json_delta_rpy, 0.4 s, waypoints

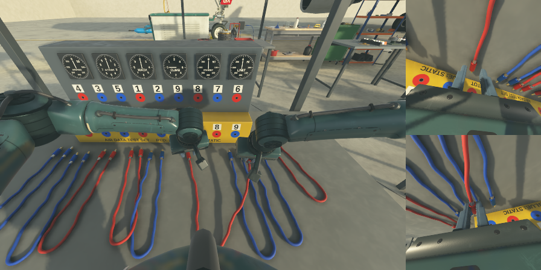R 460 -154 55, 42 -4 -91, 10 99 0, 14. L 497 52 45, 41 10 -91, -24 97 0, 31. Base. Head 0 40. Camera 115 0 443, 77 0 -64, 0 -100 0

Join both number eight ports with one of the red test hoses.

{"right": {"position": {"x": -0.1, "y": 0.1, "z": 0.1}, "grip": 0.00}, "left": {"position": {"x": 13.5, "y": 2.4, "z": -30.7}, "rotation": {"roll": 0.0, "pitch": -0.1, "yaw": 0.5}}, "base": {"forward": -0.1, "left": 0.0, "turn_left": 0.0}, "head": {"pan": -0.1, "tilt": 0.0}}
